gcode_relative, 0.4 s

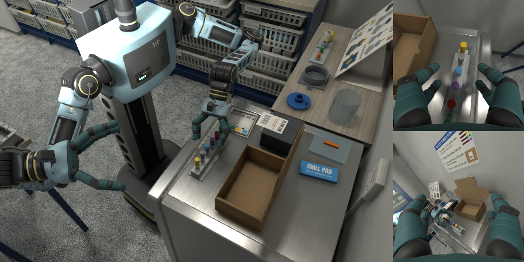R 431 -372 363, 61 79 -12, 69 -59 -42, 112, tips 19 -66 131, 19 66 131, -19 66 131, -19 -66 131. L 425 -56 103, 21 -63 -74, -95 -32 0, 67, tips 19 42 131, 19 -42 131, -19 -42 131, -19 42 131. Base. Camera 807 -517 855, -44 47 -76, 76 64 -5

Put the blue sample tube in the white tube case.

T2 G91 G1 X-0.2 Y0.1 Z-21.3 A0.0 B0.1 C-0.5 S67.4
